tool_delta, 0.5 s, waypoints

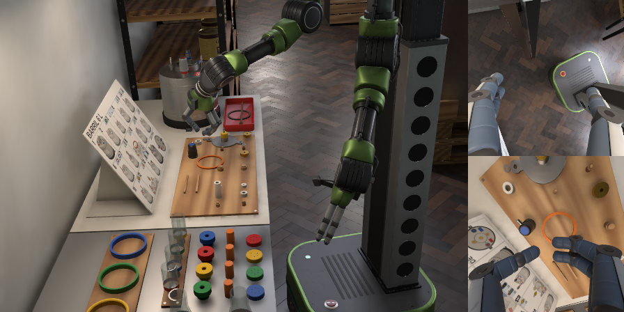R -151 759 1596, -6 100 3, 89 7 -46, 17, tips 0 -17 129, 12 17 130, -12 16 130. L 207 856 1218, -26 94 22, 36 -12 93, 126, tips 0 75 145, 12 -74 147, -12 -74 147. Base. Camera 868, -3 47 88, 100 6 0

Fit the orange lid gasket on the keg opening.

R477493545500497459501t500500500i500500500m500500500 L500500500 B500500500
